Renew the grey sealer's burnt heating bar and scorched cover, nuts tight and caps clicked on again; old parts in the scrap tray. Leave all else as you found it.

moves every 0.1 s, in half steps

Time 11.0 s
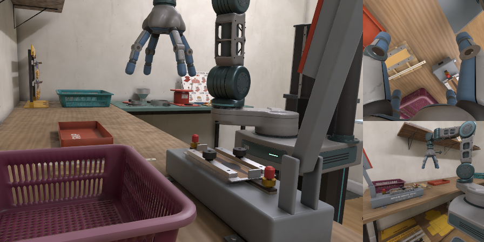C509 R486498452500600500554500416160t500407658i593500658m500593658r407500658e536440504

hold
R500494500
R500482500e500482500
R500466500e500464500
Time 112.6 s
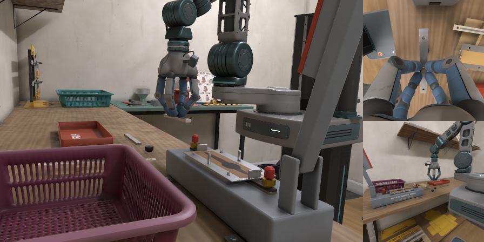C509 R496526459500600500407500536014t500483656i517500655m500517656r484500656e540422503

R455504597
R455512595
R461536584
R468562569
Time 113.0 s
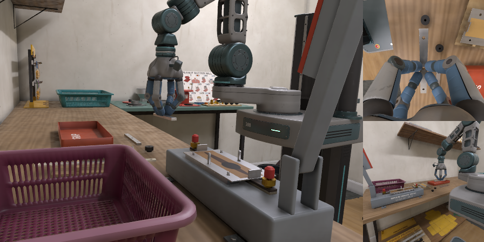C509 R485530482500600500407500536014t500483656i517500655m500517656r484500656e537422508

R479582545e432510495
R490590520e424518493
R497578506e437522490
R500556500e455520489
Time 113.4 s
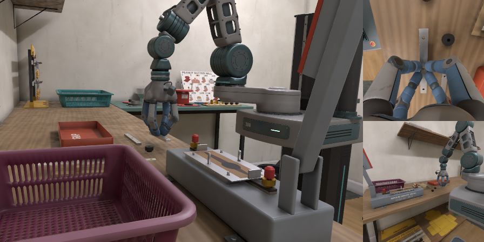C509 R482548489501600500407501536014t500483656i517500655m500517656r484500656e522425506

R500536498e471514492
R500524498e482510497
R500512498
hold
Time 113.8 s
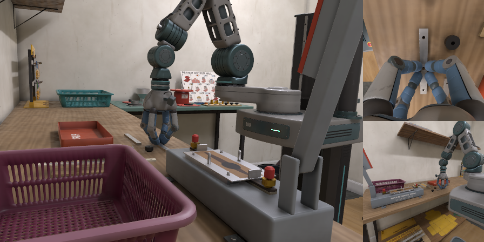C509 R482553489500600500407500536014t500483656i517500655m500517656r484500656e518427505

hold
R500500500
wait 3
Rt500510494i484500491m500481489r519500489
R500502498t500504497i492500495m500490494r510500494
R500504498t500495500i503500500m500503499r497500499
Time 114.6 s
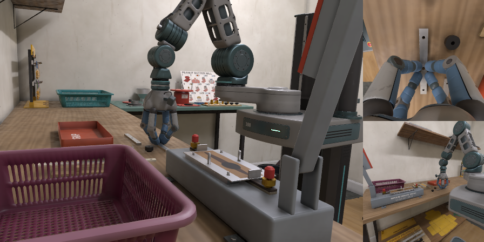C509 R482553489500600500407500536015t500483655i517500655m500517656r483500656e518427505

Rt500490502i509500502m500509501r490500501
Rt500489503i511500503m500511502r489500502
Rt500494502i508500502m500508502r492500502
R500494500i503500501
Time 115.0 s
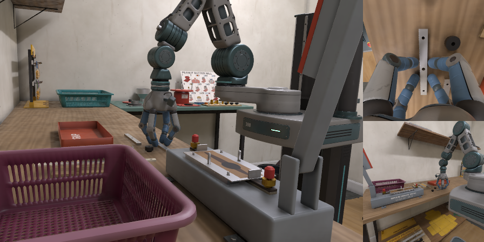C509 R482553488500600500407500536034t500473658i527500657m500526657r474500657e517428505

R500482500m500501500
R500472500
R502470500
R500476500
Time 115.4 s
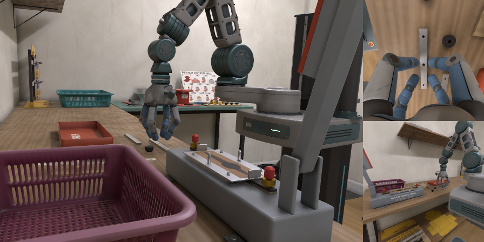C509 R482548488500600500407500536034t500473658i527500658m500527657r473500657e522426507

R500488500
hold
hold
R500478500t500491500i509500500m500509500r491500500
